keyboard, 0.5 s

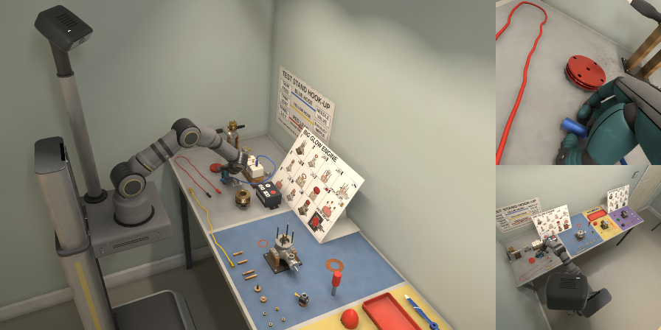R -91 1108 1479, -28 96 -4, -14 0 99, 13, tips 14 21 90, 14 57 91, 5 37 62. Base. Camera 1108, 1 57 82, 100 -2 0

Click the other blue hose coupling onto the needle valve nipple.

> x9 thumb 1 5 0 index 1 -9 0
